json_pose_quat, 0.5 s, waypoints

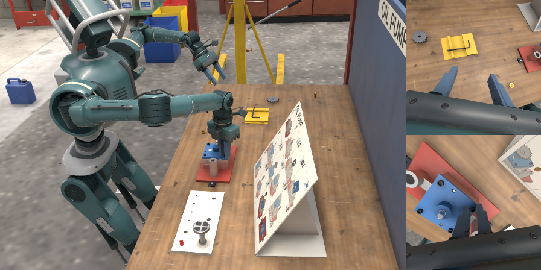R 483 -77 935, 0 0 -100, 82 -57 0, 14. L 409 347 1033, 58 -27 -77, -43 -91 0, 59. Base. Camera 680 -1291 1743, -19 84 -51, 98 17 -8
{"right": {"position": [0.483, -0.077, 0.935], "rotation": [0.001, 0.886, 0.464, 0.001], "gripper": 0.014}, "left": {"position": [0.409, 0.347, 1.033], "rotation": [0.074, 0.917, -0.205, 0.334], "gripper": 0.059}, "base": [0.000, 0.000, 0.000]}

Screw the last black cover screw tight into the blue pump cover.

{"right": {"position": [0.483, -0.076, 0.935], "rotation": [0.000, 0.520, 0.854, 0.000]}}
